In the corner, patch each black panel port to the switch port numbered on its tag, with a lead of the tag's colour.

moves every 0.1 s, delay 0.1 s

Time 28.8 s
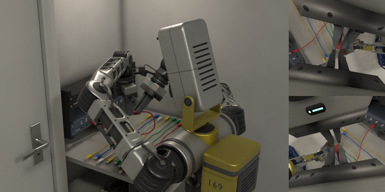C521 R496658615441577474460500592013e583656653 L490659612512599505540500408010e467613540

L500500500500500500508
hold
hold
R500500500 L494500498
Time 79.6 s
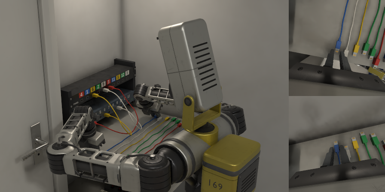C521 R519705710533577555585500448020e566664651 L456706606513597520585500448018e443655523

hold
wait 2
R503486497500499500500 L503486499
R507471493500498500500 L509471496
R518461485500494501500e533484506 L521458489500501501500
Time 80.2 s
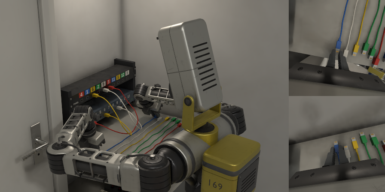C521 R519703710533576555586500448013e567664651 L456704606513597520585499448010e443655523

R527460475500488500500 L531455482500502500500
R527461465499482500500 L533455475500504500500
R517464457499478500500 L528458470500505500500
R495471451500475499500 L513467468499506499500e494482480
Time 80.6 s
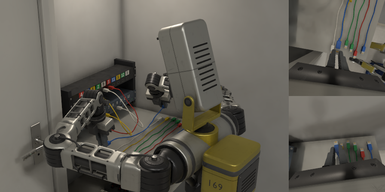C521 R528687700523577560593501464013e585658653 L467685599513597521584501446010e442646520

R474479448500474499500 L499475469499507499500e493488476
R461484448499474499500 L490481470500508499500
R458485448499474500500 L488483470500508500500
R457485448499474500500e475492503 L488483470499508500500
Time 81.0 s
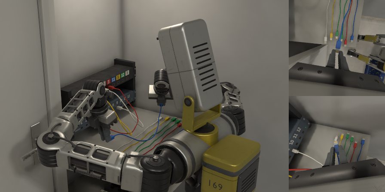C521 R521676679500576564600500500013e589655653 L469674586515597519578500438010e439641510

R458485448500474500500e475484503 L487482470499508500500
R457485448500474500500e474479501 L487482470500508500500e498498485
R458485447499474500500e471481500 L487483470500508500500e498495475
R457486447499474500500e467487498 L487484469500508500500
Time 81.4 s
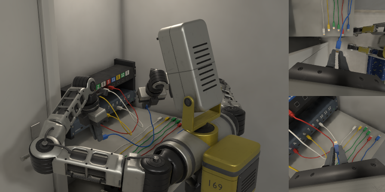C521 R503670657476576560593500537013e579649653 L464666573517597517570500429010e437641500

R457486448500474500500e464492496 L487483469500507500500
R457485449500474500500e463493494 L487482470500507500500
R457488452500475500500e464493492 L487483471499508500500e503489475
R455500464500478500500e467500491 L489485476500507500500e504488478
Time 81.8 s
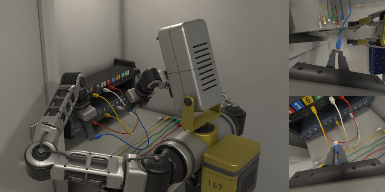C521 R485663634456577546572500569013e563644651 L458659560519597515562500421010e437638488

R454513480499483501500e473507492 L492489481500505500500e504491483
R459524498499490501500 L495494490e503493489
R466530510e487521496 L498497496e502494495
R471533517e488523495
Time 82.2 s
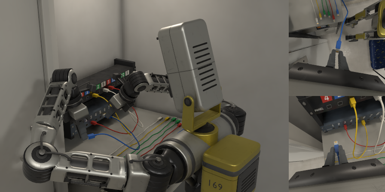C521 R467667624446577533552500585013e551646648 L455654552520597514555500417010e439634481

R472533519 L500500500
R473532519
R474530519
R477522517
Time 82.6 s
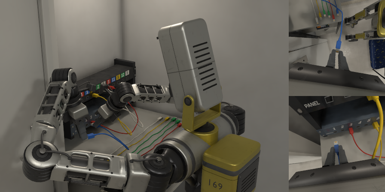C521 R454681630445577533552500586013e546655645 L455654551520597513556500417010e439633480

R483512515
R491505509
hold
hold
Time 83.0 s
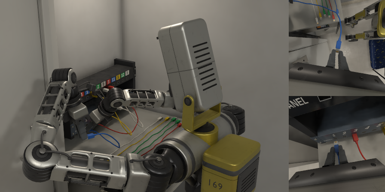C521 R447687635445577533552500585013e543658643 L455654551520597514556500417010e439633480

hold
R499500502501500500500
R496500503501500501500
R494500504
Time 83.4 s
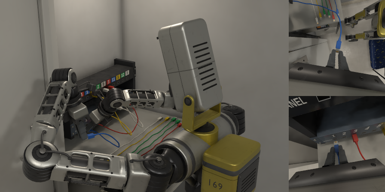C521 R446687636445576534552500585013e543658643 L455653551520597514556500417010e439633480

R493500504501500501500
R493500504
R494500504
R495500504
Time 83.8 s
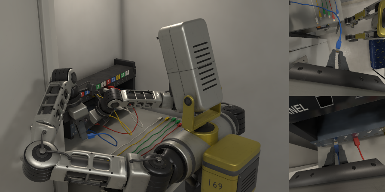C521 R443687637444576534552499585013e541658642 L455653551520597514556500417010e439633480

R495500504
R495500504
R494500505
R494500505500500501500
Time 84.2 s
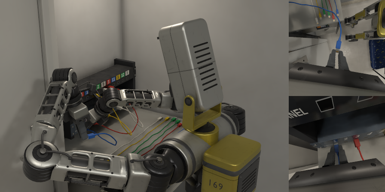C521 R443687638445576534552499585013e540658642 L455653551520597514556500417010e439633480

R494500505
R493500505
R493500505
R494500505
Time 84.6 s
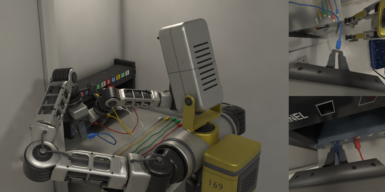C521 R442687639445577534552500585013e540658641 L455653551520597514556500417010e439633480

R493500505
hold
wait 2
R492500506
hold
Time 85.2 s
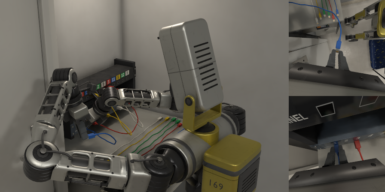C521 R442687639446577533552500586013e539657641 L455653551520597514556500417010e439633480

R496500503
R500501501501500502510
R501500500501500502507
hold
R501500500
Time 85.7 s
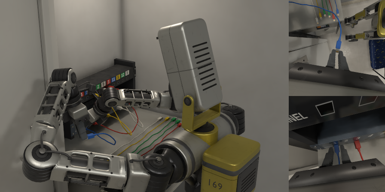C521 R442687639444576534552500586020e540658641 L455654551520597514556500417010e439633480

R502499499
R507490495
R515477490500500499500
R524465485499500499500
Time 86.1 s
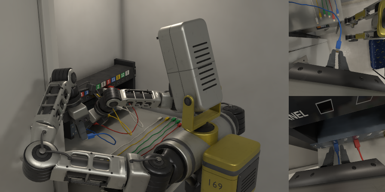C521 R443685638444576534552500586020e541657642 L455654551520597514556500417010e439633480

R530457482 L501500502500501500500
R533454480 L508501513500502500500
R535454478500500499500e511474505 L517503527500503500500
R537457477500496499500 L525505542500504500500
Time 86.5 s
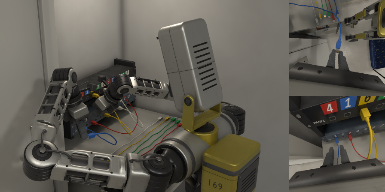C521 R455668631444576534552500586020e545650645 L456654553520597513554500416010e439633482

R539461477500490499500 L530506551500505500500e503492551
R539472478500483499500 L533506556500506500500e508490556
R537482479499476499500 L534506556500506500500e513492557
R534490481499473500500 L534506556501506500500e518493556
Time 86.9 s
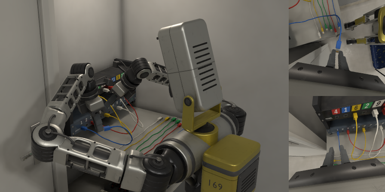C521 R471652621441576526540499592020e554643648 L468656574521597511548499412010e440630503

R531494483500473500500 L532506554501505500500
R530495484500473500500 L526505545501504500500
R529495484500472499500 L519504533500503500500
R529496483500472499500 L510502518501502500500
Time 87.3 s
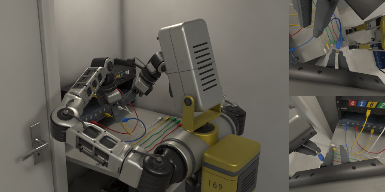C521 R485649614435576502502499600020e567646652 L481658596522597509541499409010e448628526

R526498483499474500500
R511511483499480500500 L500500500
R494524484500486500500
R486526487
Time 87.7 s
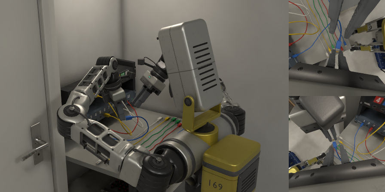C521 R495650607439576478466500594020e575650653 L483659601522597510540500408010e450628530

R487519492500498500500
R492511496
R496505499500500500480
hold
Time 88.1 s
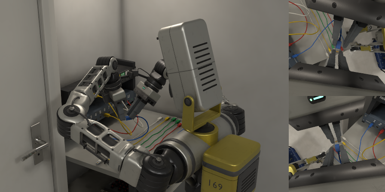C521 R490658603441576474460500592020e572655653 L483659601522597510540500408010e450628530

hold
hold
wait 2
L500499501500500500510
L500499501500500500508
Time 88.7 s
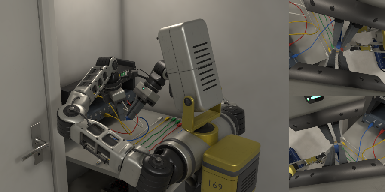C521 R490658603441576475460499592013e572655653 L483659600522597509539500408013e450628530

hold
hold
L494501497
L484501493500499500500
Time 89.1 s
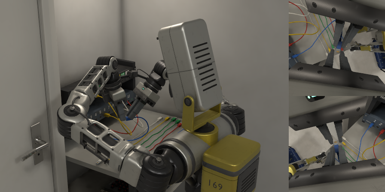C521 R490658603441576474460500592013e572655653 L483659601522597509539500408018e451628530

R501494504500502500500 L474510491500495500500
R504484510500505500500 L468525493500489500500
R501481518500511500500 L468539496500483500500e484517478
R491487524500520500500 L471546498500480500500
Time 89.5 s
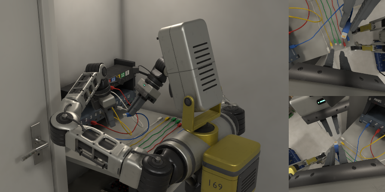C521 R491654606440576477465500594013e572653653 L472666597521597512549500413018e446632525

R483493528500526500500 L473548499500479500500
R481495529500528500500 L474548500500479500500
R481494529500529500500 L477542500500481500500
R482494529500529500500 L483532500500486500500
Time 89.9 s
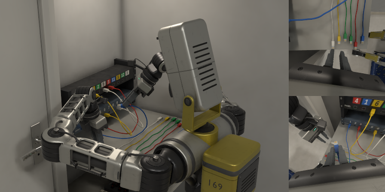C521 R485651616436577497496500600013e569649653 L462684597517597517571500430018e441641517

R480495530501529500500 L489519500500491500500
R477496531501529500500 L496508501
R472501532500524500500 L499502500e500497499
R466509532500516500500e478498493
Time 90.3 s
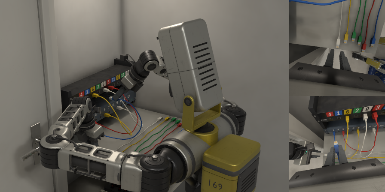C521 R474649630442577527542500591013e560644650 L457693597515597519581499441018e440646515

R462515530500508501500e479503493 L500499500
R461517526e480506493
R466515521e482504493
R475510515
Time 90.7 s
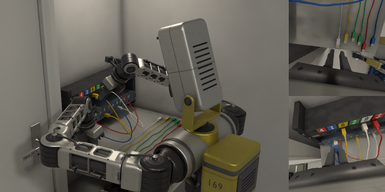C521 R460654641446577534553500585013e550644647 L457693597515597519580499441018e440644515

R485503509
R493501503
R498501500500500500500
hold
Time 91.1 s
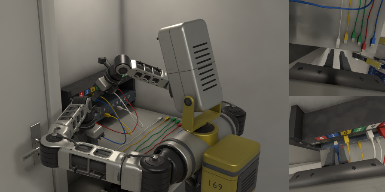C521 R453657646445577533552500585013e546645645 L457693597515597519580499441018e440644515

hold
hold
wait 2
R499499501
R496499503501500501500
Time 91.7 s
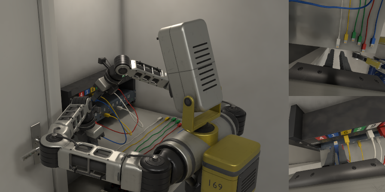C521 R453657646445577533552500585013e546645645 L457693597515597519580499441018e440644515

R494499503
R493500503
R494499504
R494499504
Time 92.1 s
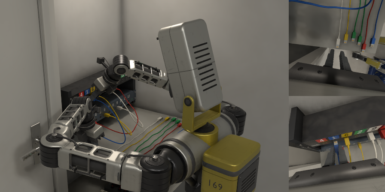C521 R451657647445576534552500585013e545645644 L457693597515597519580499441018e440645515

R495499503
R495499503
R496500503501500501500
R495500503
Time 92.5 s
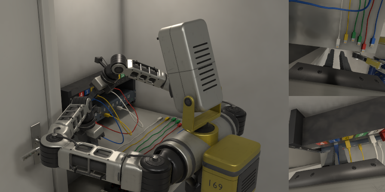C521 R449657648445576534552500585013e543644643 L457693597515597519580499441018e440645515

R494500504
R494500504
R494500504
R494500504
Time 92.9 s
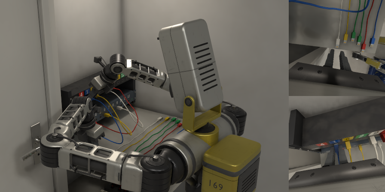C521 R448657648445577534552499585013e543644643 L457693597515597519580500441018e440644515

R494500505
R493500505
hold
hold
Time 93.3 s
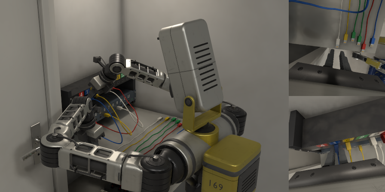C521 R448657649446577534552500585013e542644643 L457693597515597519580500441018e440645515

R493500505
hold
R497500503
R501500501501500502510
R501500500501500502507
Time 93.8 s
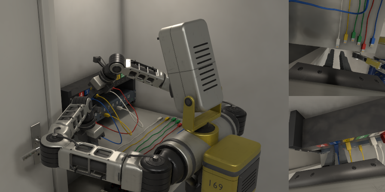C521 R448657649445577534552499585013e542644643 L457693597515597519580499441018e440645515

hold
hold
R502498499
R509489494
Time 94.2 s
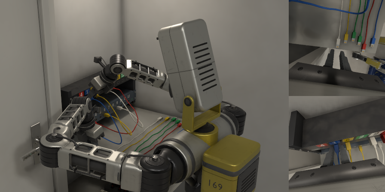C521 R448657649444576534552500585020e543644643 L457693597515597519580499441018e440644515

R519479489
R535473491499504499500
R549474497499510498500
R557487511499517499500
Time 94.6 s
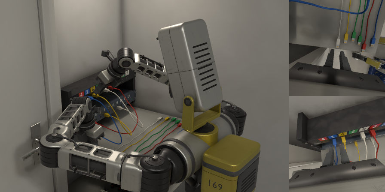C521 R459648645446576536556500583020e547642645 L457693597515597519580499441018e440645515

R560501524500523499500e537499513
R562509532500525499500e542499512
R562509533500526499500e546493509
R562510532499526500500e549492506
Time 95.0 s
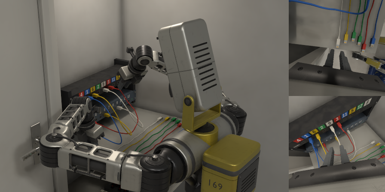C521 R484648656461576551579500561020e562640650 L457693597515597519580499441018e440644515

R561512532499527500500e546491502
R557519531500528499500e538497500
R552526529500528499500
R544534526500528500500
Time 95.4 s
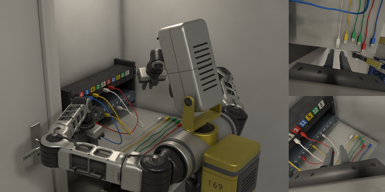C521 R506653668481577561595500530020e581637652 L457693597515597519580499441018e440645515

R538541524500529500500
R533546522500529499500
R530549521500529499500
R527550522500528500500e501515501
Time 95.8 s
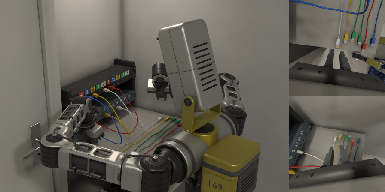C521 R525672680511577563599499483020e589644653 L457693597515597519580499441018e440645515

R521548524500527500500e495513500
R500541529500521500500e478511502
R478532532500514500500e462511502
R469518528500507501500e458505501
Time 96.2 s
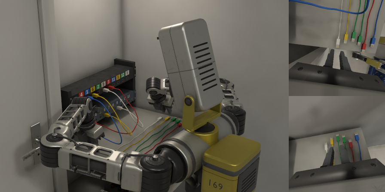C521 R529691691533577555587499450020e585651653 L457693597515597519580499441018e440644515

R472508519
R483501510
hold
R498499500
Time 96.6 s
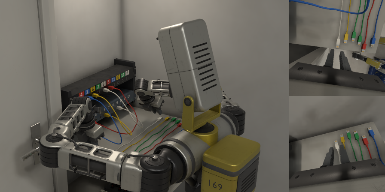C521 R520695698535577554584500446020e572652653 L457693597515597519580499441018e440644515

hold
hold
R502512505501499500500 L502510501500497500500
R505524510501498500500 L503519502501494500500
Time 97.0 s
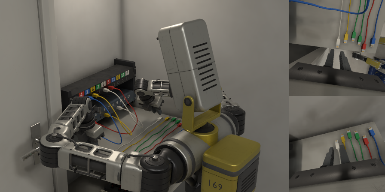C521 R520695698534577554585500447020e571652653 L457693597515597519581500441018e440644515

R506526510 L504525502501494500500
R504519507 L503524502500495500500
R502510503 L502519501
L501513501500499500500
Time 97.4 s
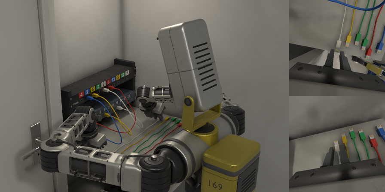C521 R522705702533576555585500448020e573656653 L458704598513597521585500448018e440649515

L501506501
hold
hold
R500500501500500500480 L500500500500500500482
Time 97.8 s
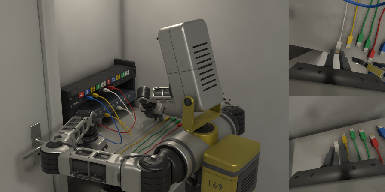C521 R522705702533576555585500448020e573656653 L459706598513597521585500448018e440651515

hold
R500500500
hold
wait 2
R502486497 L503485499
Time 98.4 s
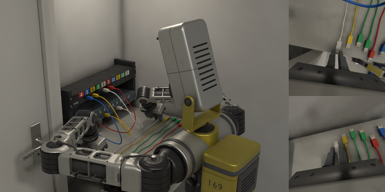C521 R522705702533576555586500448013e573656653 L459706598513597521585500448010e440651515

R506470494500498500500 L508469497
R514457487500492500500 L516455492500501501500e500475496
R520455480500485500500 L524450487500503500500e501470495
R516457476500478500500 L526451488500504500500
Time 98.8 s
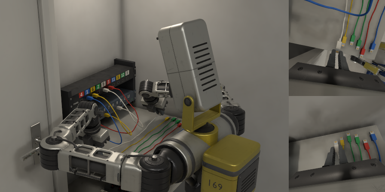C521 R525694699530576557588500453013e579652653 L462695597513597521585500448010e440645515

R506464475500474499500 L524458491499506500500
R493473477500472499500 L519468497499508500500
R484480479499472500500e517493496 L513476502500508500500
R479482481499472500500e512493497 L510480505500508499500
